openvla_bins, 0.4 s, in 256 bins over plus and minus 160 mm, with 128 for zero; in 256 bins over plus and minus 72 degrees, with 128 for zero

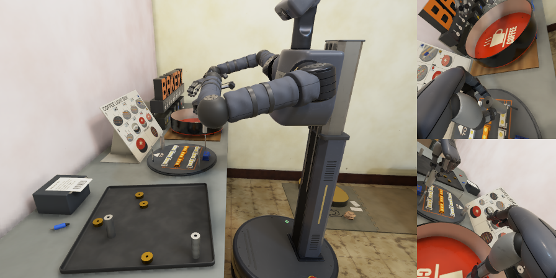R -57 -240 1395, -25 97 0, -51 -14 -85, 96, tips 15 -12 123, 21 106 124, 4 106 125, -13 107 122, -28 104 102. L -17 -89 1121, -1 93 38, 44 34 -83, 8, tips 15 -30 124, 15 -62 125, 7 -45 65, -10 -42 58, -22 -41 52. Base. Camera 504, 0 -93 -37

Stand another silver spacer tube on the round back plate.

128 128 128 128 128 128 255 128 128 128 128 128 128 128 128 128 128 128 128 128 128 128 129 133 139 128 129 128 0 128 130 129 128 126 129 128 128 127 128 128 127 128 128 128 128 128 128
